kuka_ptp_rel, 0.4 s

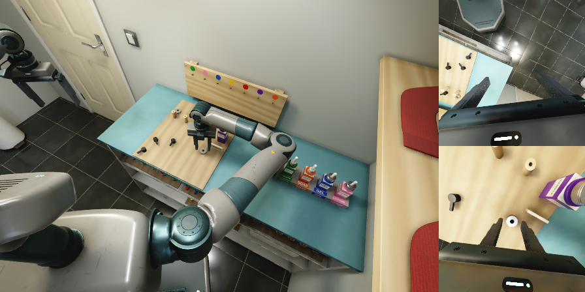R joints 76 54 -79 115 -97 93 73, 540 -287 53, 0 0 -100, -21 -98 0, 52. L joints 118 42 -103 87 -70 97 -136, 640 289 307, 0 0 -100, 0 100 0, 128. Torso joints 704. Base. Camera -26 -279 894, 56 -9 -82, -11 -99 4

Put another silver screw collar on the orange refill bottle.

R: PTP_REL {A1 -0.75, A2 -0.03, A3 -0.28, A4 -0.21, A5 -0.78, A6 -0.65, A7 -0.18}
L: PTP_REL {A1 -0.01, A2 -0.03, A3 0.00, A4 -0.05, A5 0.00, A6 0.01, A7 -0.01}
